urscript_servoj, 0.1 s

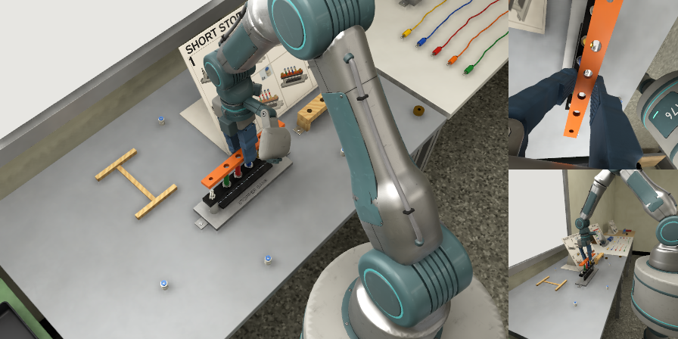R joints 6 36 112 -3 42 -99, 489 -56 146, -18 -2 -98, -98 -10 18, 25. Torso joints 276. Camera -98 416 1187, 43 -36 -82, -64 -77 0
servoj([0.0998, 0.6260, 1.9523, -0.0588, 0.7397, -1.7249])
rq_move(184)
set_torso([0.276])

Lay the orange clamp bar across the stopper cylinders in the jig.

servoj([0.1008, 0.6495, 1.9409, -0.0513, 0.7217, -1.7410])
rq_move(254)
